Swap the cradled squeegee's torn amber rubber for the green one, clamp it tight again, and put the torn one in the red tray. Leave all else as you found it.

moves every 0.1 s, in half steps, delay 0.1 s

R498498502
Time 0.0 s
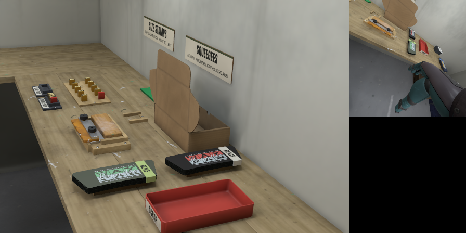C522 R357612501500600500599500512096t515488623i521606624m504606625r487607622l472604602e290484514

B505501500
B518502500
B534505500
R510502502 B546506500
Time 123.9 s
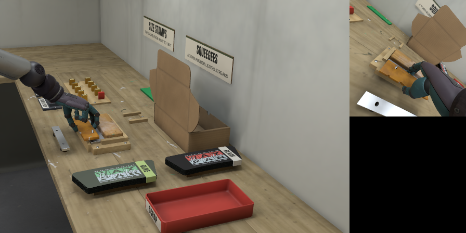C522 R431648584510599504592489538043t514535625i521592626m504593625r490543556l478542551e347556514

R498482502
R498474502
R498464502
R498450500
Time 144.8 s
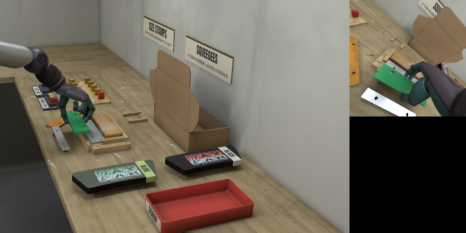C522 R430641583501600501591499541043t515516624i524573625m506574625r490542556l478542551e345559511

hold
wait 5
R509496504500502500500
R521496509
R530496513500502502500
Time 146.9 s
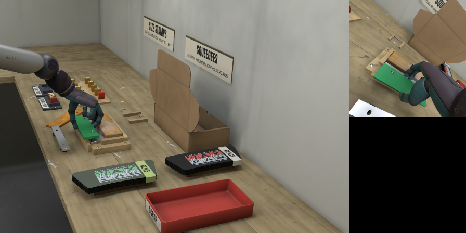C522 R436646586501600501592499539043t515516624i524573625m506574625r490542556l478542551e352563514

R492506498506500485500
hold
hold
hold
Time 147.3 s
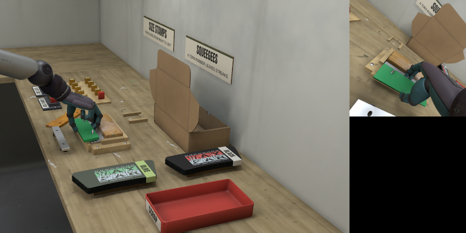C522 R436648585509600504592490539043t515516624i524573625m506574625r490542556l478542551e350562513

hold
hold
R498498502
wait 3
Rt502514498i499494499m500494498
Rt500505500i500498500m500498500
Rt500499500i500501500m500501500
Rt500497500i500503500m500503500
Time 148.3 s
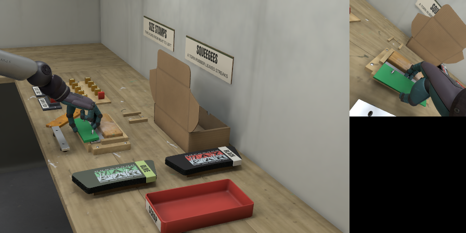C522 R436648585509599505592490539044t515515624i524574625m506574625r490542556l478542551e350562512

Rt500496500i500504500m500504500
hold
Rt500499500m500503500
hold
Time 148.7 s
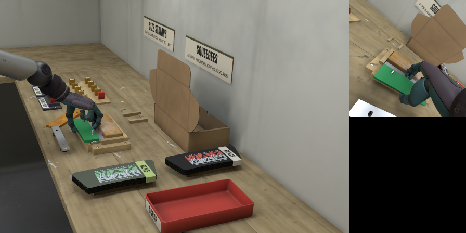C522 R436648585509599505592490539051t515511624i524578625m506577625r490542556l478542551e350562512

Rm500503500
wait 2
R498496500m499503501
R498490502
R498476502m500503500
R498464502
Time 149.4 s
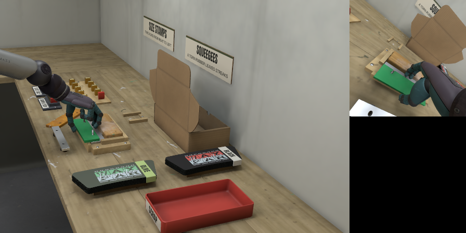C522 R435647586509599505592489539053t515511624i524578625m505580626r490542556l478542551e350562513

R498462500t500501500i500502500r500498503l500499501
R498466500r500498506l501498505
R498478500t500501500r500498506l500499504
Rt500501500i499501500r500500503l500499503
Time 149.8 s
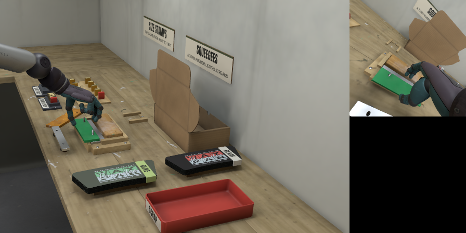C522 R435642586510599504592489539053t515512624i524580625m506581625r490541559l478540553e348559513

Rr500500502l501498503
Rr500500502
Rr500500502l501499502
Rr500500502
R494494499t500505500i500495500m500495500r500500502l500501502
R483488492500500502500
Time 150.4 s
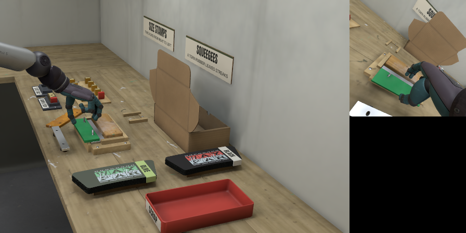C522 R435641585509599504592490539053t515513624i523580625m506581625r490540564l479538558e347558513

R465486482499498506500t500505500i500495500m500495500e469494483
R441488470496498509500t500504500i500495500m500496500e452490477
R426500463495498511500t500504500m500496500e443490473
R419518461493498511500t500502500i500499500m500499500e442492475
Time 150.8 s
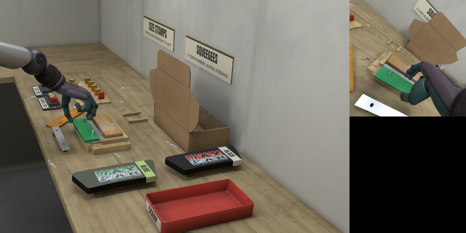C522 R431639583507600504592492539041t515518624i523574625m506575625r490540566l479539559e343557511

R428530465495498511500t501508498i500496499m500497499r500500499l500500499
R448536476t500503500i500498500m500499500r499500500l500501500
R469530485497500505500t500508499i500496500m500496500r500500498l500500499
Rt499497501i500502501m500501501r500500501l500500501
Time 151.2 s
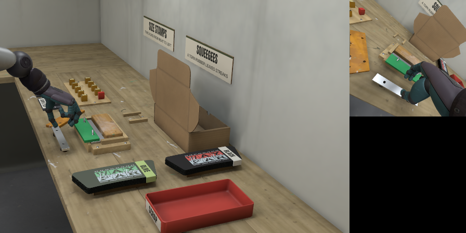C522 R419643577501600501592499540031t516524624i523570625m506571624r490540565l479539559e335556507

hold
Rr500500501
R498500502t500498500
hold
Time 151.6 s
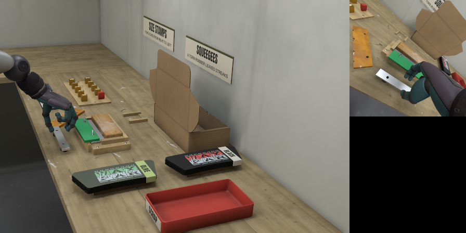C522 R417645576500600500592500540035t514522624i523572626m506572625r490540566l478539560e334556507

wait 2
R498506502
R498516502
R498530502502500500500
R498536502
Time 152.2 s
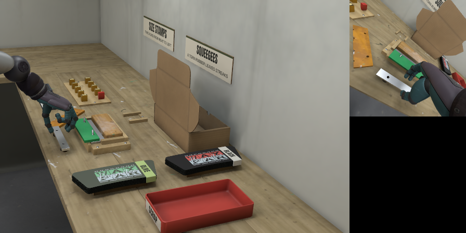C522 R417646576500600500592500540036t515521624i523572626m506572625r490540566l478539560e335556508

R498534500
R498524500
hold
hold
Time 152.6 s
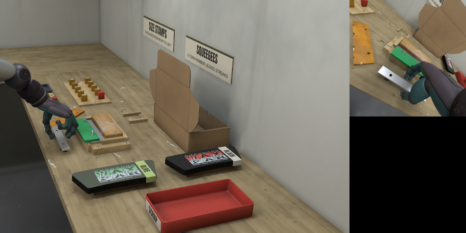C522 R417652576500600501592500540036t515521624i523572626m506572625r490540566l478539560e337558508

hold
R498500502
hold
hold
hold
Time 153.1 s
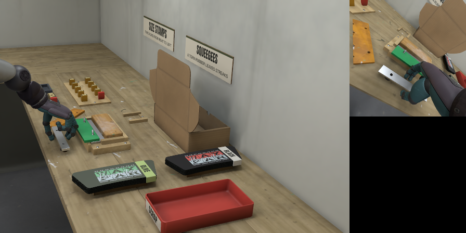C522 R417653576500600501592500540036t515521624i523572626m506572625r490540566l478539560e338558508

Rt500505500i500493500m500495500
hold
Rt500505500i500493499m500495500
Rt500504500i500493499m500495500
Rt500504500i500494500m500495500
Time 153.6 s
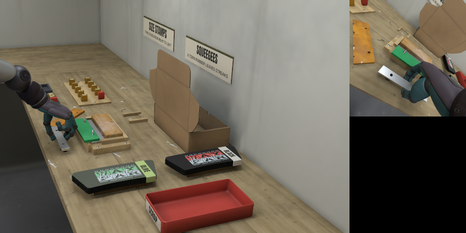C522 R417653576500600501592500540025t515526624i523565626m506567625r490540566l478539560e338558508

Rt500499500i500501500m500495500
Ri500501500m500494500
Rt501506499i500496499m500498499
Rt501513497i499492498m500497498r500500498l500500498
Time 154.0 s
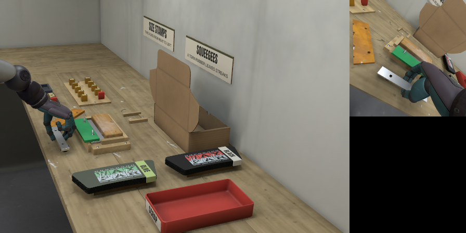C522 R417653576500600501592500540023t515525625i524564626m506562626r490540566l478539560e338558508

Rt502518495i499491497m500496497r500500497l501500497
R498496500m500494497r500500497
R498490500t502516496r500500497l501501497
R498480500r500500497e492498498
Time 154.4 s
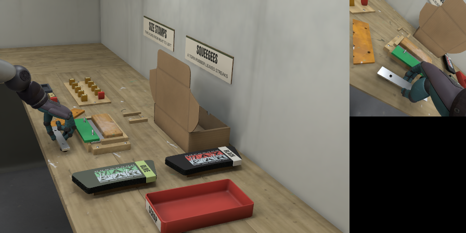C522 R417653576500600501592500540019t515528624i524562625m506563625r490540563l479539557e338558508

R500468500i498491498r500500497l500500498e486492497
R503456503r500500497l500500498e485490501
R509444506e487486503
R525442516r500501497l500501498e505492507
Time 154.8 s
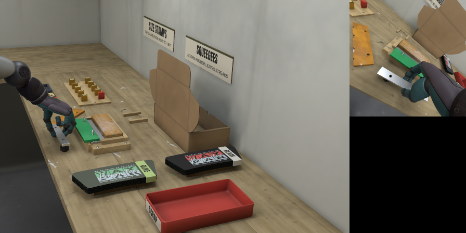C522 R417649576500600501592500540019t515528624i524562626m506563625r490540560l479540554e336557507

R547446527
R564460535500498500500
R569478538i499491497r500501499l500501498
R556494531
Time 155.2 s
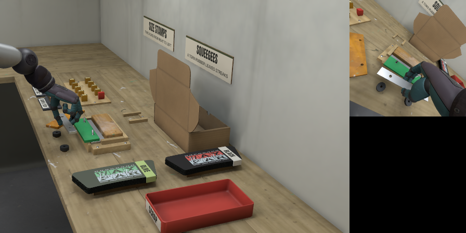C522 R424640580500600501592500540019t515528624i524562626m506563625r490541557l478541552e339556510

R536506523
R516508512t502515496r499501499
R505508503
R502506500
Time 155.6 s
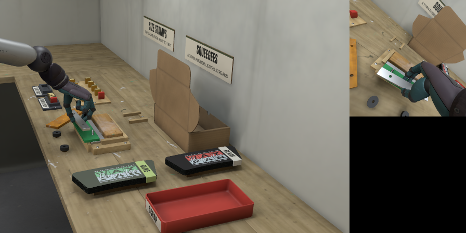C522 R432640584499600501591500541019t515528624i524561626m506563625r490542556l478542551e347558513

hold
hold
R498498502
hold
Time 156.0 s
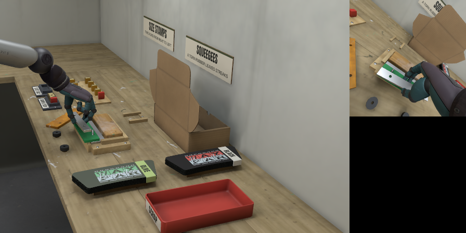C522 R432641584500600501591500541019t515528624i524561626m506563625r490542556l478542551e347558513

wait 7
R507498504504502501500e509514498
R519498508503504503500e518518500
R530498513505506503500
R534498514505508503500
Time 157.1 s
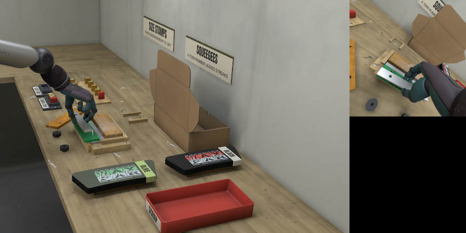C522 R433641585499600502592500540019t515528624i524561626m506563625r490542556l478542551e348560513

R528500513
R517504508
R507506504
R502508502
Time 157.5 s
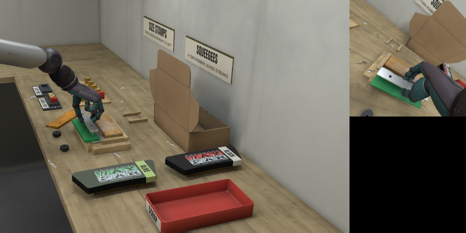C522 R438641587498600504593501537019t515528624i524561626m506563625r490542556l478542551e353562515

R500510502500500500500
R498512500
R498516500
R498516500
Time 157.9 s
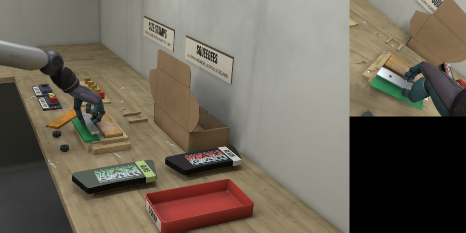C522 R439643587497600504593501537019t515528624i524561626m506563625r490542556l478542551e354562515

R498516502
R498512502
hold
hold
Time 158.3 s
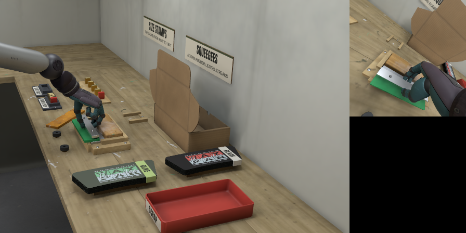C522 R439646587497600504593501537019t515528624i524561626m506563625r490542556l478542551e354563515

hold
hold
hold
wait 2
Rt501508498i499495498m500497499
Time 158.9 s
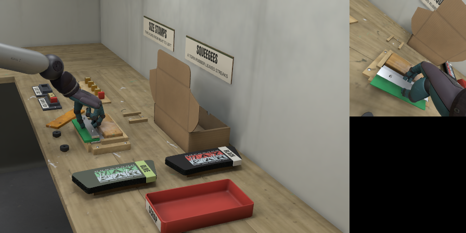C522 R439646587497600504593501537019t515528624i524561626m506563625r490542556l478542551e355563515

Rt499500500i500499500m500499500
R498500500t500498500i500502500m500502500
Rt500496500i500504500m500505500
Rt501493500i500511500m500509500r500499502l500499501
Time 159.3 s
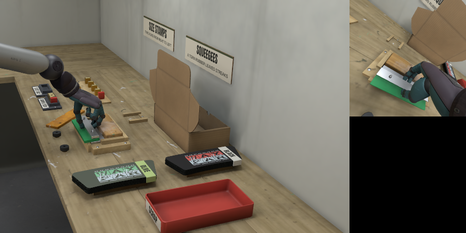C522 R438646587497600504593501537023t514525625i524563626m506563625r490542556l478542551e354563515

Ri500509500m500511501r501497503l501498505
Rt501494500m500511501r500499506l500499504
Rt500499500m500511502r500500504l501498504
Rt500503500i499502500m500511502r500500503l501499504
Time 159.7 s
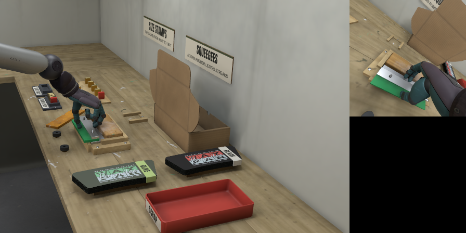C522 R438646587497600504593501537035t515519625i524570626m506567624r490540561l478540555e354563515

Rm500511502r500500502l501499504
R502498500m500512503r500500502
R502492500r500500502
R498482502500496500500m500512503r500500502
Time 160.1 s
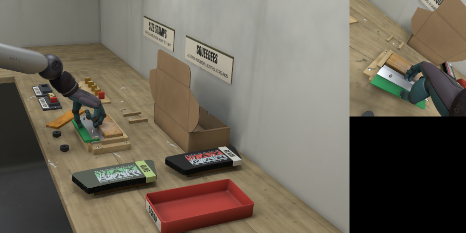C522 R438646587498600504593501537033t515522625i523571625m506569624r490540564l479539559e354563515

R489468502500490500500r500500502e487506485
R469460503500474500500i501500500e475518468
R442456503498454500500m500500501e463538448
R415468505497432497500m500493499e456564433
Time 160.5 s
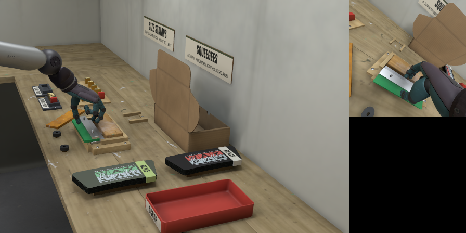C522 R436641587497600504589501545039t515522625i524572626m506580627r490540566l479539559e352563513

R396492507497416495500m500492499e459592427
R394520507497412495500e470606436
R406542507499422496500
R427552506501440496500
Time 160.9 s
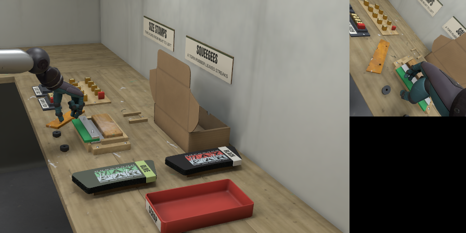C522 R420641588499600500561500579035t515522625i524572626m506572626r490540566l479539559e345576502

R452550503500460498500
R470536504500476500500
R485520501
R494508501500496500500
